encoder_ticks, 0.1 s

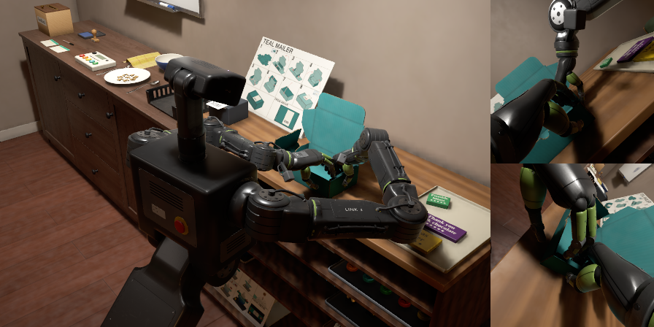R joints 80 45 -72 95 96 -66 -31, 514 -126 34, 12 -2 -99, 24 97 1, 5, tips 16 42 122, 21 60 124, 4 63 124, -13 65 121, -28 66 109. L joints 75 16 -85 123 11 -85 78, 447 -94 64, 48 -23 -85, -76 36 -53, 44, tips 15 -17 124, 21 -76 125, 4 -77 125, -13 -77 121, -28 -79 109. Torso joints 322. Base. Camera -675 -811 878, 64 59 -50, 67 -74 -1
2954,2556,1232,3133,3136,1303,1697,5,16,42,122,21,60,124,4,63,124,-13,65,121,-28,66,109,2903,2226,1086,3452,2170,1085,2938,44,15,-17,124,21,-76,125,4,-77,125,-13,-77,121,-28,-79,109,322,0,0,2048

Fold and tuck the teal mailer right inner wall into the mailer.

2939,2556,1224,3127,3130,1309,1692,0,18,62,112,20,48,120,4,56,123,-12,64,120,-27,64,108,2885,2233,1073,3446,2147,1100,2942,45,15,-17,124,21,-76,125,4,-77,125,-13,-78,121,-28,-79,109,322,0,0,2048
